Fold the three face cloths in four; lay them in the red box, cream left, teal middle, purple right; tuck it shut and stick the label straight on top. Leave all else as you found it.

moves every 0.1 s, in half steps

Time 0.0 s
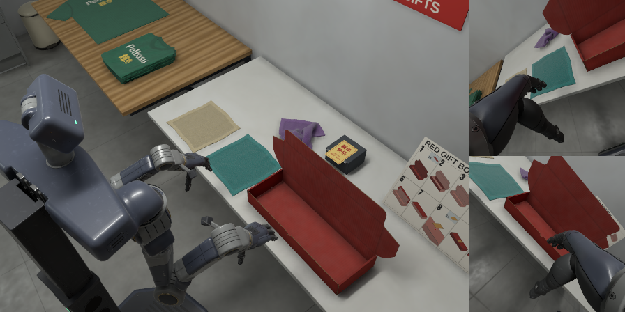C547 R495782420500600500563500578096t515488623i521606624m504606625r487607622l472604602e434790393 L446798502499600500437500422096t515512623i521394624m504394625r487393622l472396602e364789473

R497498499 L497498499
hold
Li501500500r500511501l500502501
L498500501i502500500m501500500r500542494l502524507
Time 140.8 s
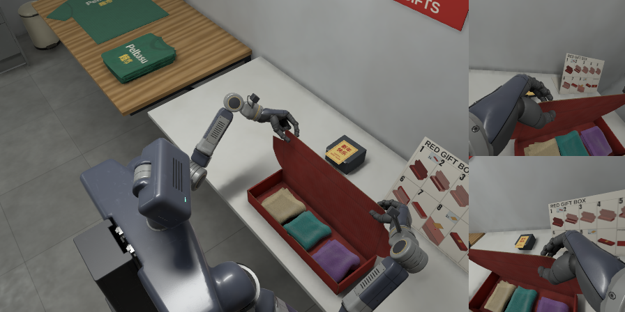C547 R590765439451558566581500559020t515529624i524564626m506564625r490540566l478539559e544783351 L532765518549558434420500440020t515471624i524436625m506435625r490460566l479461559e440787497

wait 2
Rt500506500i500494500m500495500 Lt500495500i500505500m500505500
hold
Ri500494500m500495500 Li500505500m500505500
Rt500505500i500493500m500495500 Lt500496500i500506500m500505500
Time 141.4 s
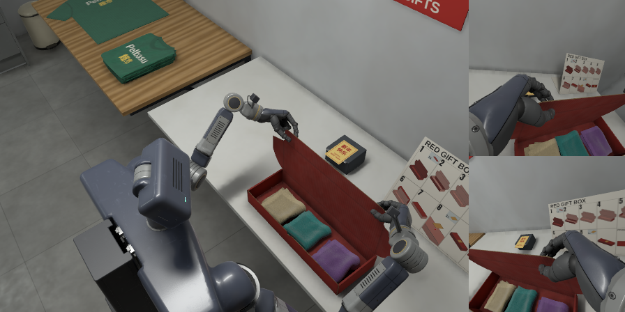C547 R590765439451558566581500559009t515535625i524558626m506560625r490540566l478539559e544783351 L532765518549558434420500440011t515466624i524441626m506440625r490460566l479461559e440787497

Rt500505500i500494500m500495500 Lt500496500i500505500m500505500
Rt500505500i500493500m500494500 Lt500496500i500506500m500505500
Rt500505500m500494500 Lt500496500i500506500m500505500
Rt500502499i499497499m500499499 Lt500496500m500505500
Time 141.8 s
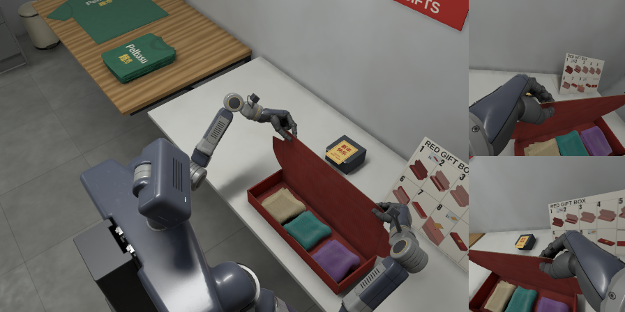C547 R590765439451558566581500559000t515539625i525553626m507554626r490540566l478539559e544783351 L532765518549558434420500440001t515463624i524447626m506446626r490460566l479461559e440787497

Rt501512495i497492497m499496497r500500499l501500499 L497498499t500496499i499502499m500502499
Rt502524489i496488494m499491494r500500497l501500497 Lt501485494i498507496m499505496r500500498l500500499
Rt504531485i496484493m499487493 Lt503475488i497511494m499510493r500500497l500500497
Rt504529485i496484492r500500497 Lt504471485i496514492m499512492
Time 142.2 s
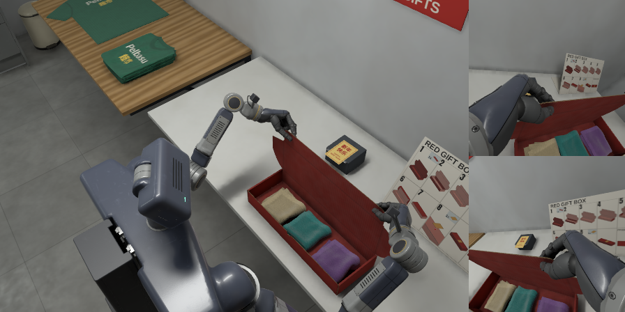C547 R590765439451558566581500559000t515541624i525552626m507552624r490540563l479539557e544783351 L532765518549558434420500440000t515460624i524448626m506448624r490460565l479460558e440787497

Rr500500497l500500498 Lt504472486i496515493m499513493r500500497
Ri492485493l500500498 Lr500500497l501499498
Rr500500497l500501498 Ll501499498
R497498499r500500497l501501498 Lr500500497l500499498
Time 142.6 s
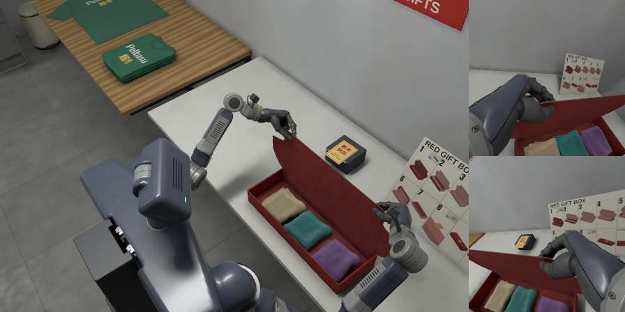C547 R590765439452558566581500559000t517541624i526551626m509552624r490540561l479540555e544783351 L531765518549558434420500440000t516460624i527449625m506449624r490460561l479460555e440787497

hold
Rr500501498l500501498 Lr500499497l500500498
hold
Lt502471486r500499498l500499498
R497500499506500492500r499501498l500501498 L497498497506502492500
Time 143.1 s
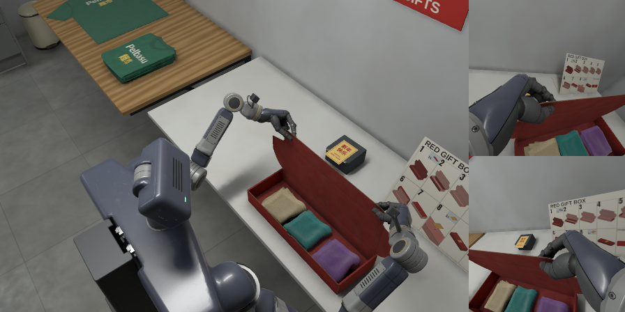C547 R590765439452558566581499559000t516541624i526551626m509552624r490541558l479541552e544783351 L532765518549558435420501440000t516460624i527449625m505449624r490459558l478459552e440787497

R495502497515500480500 L497500497515502480500r499499498l500499498
R492502496520500472500 L494502496520500472500
R492502494524500469500r500502499e463538495 L492502494522500470500
R491506492524500469500e461538496 L491504492524500469500i492515493m500511495r500498499
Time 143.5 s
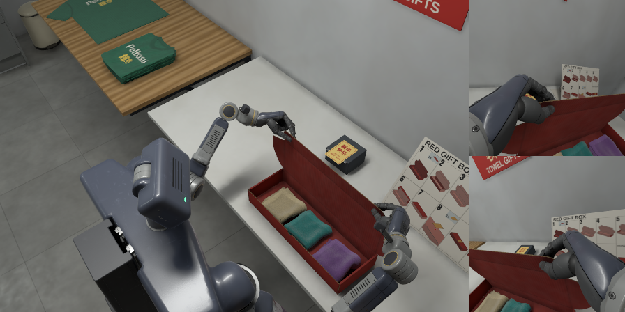C547 R589766439464555575578473557000t517541624i526552626m509551624r490542556l478542551e537791350 L531765518561556443422526443000t517460624i527449625m505450624r490458556l478458551e438794491

R489508493522500470500 L489508491524500469500
R489512491522500470500t502529486i493482492m497490495 L488510489522500470500i491516492m499509495r500499500
R489514493522498470500 L490512489522500470500
R489518493522498470500 L491516490524502469500i490518491m497508495
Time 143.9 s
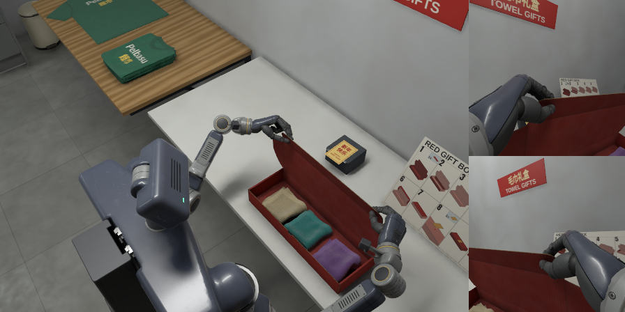C547 R587766437476549584568447550000t518543623i521554626m508552624r490543556l478542551e527799350 L528766517574549453432553449000t519459624i528446626m506450624r490457556l478458551e435801481

R489520493522500470500t501526487i497479490 L491520490524502469500
R492524494522500470500 L492522490522500472500t498473486i491522489
R492526494522500472500 L493526492522500472500
R490526495522500472500t497524488m497488493 L494528494522502472500t498475487m500510494
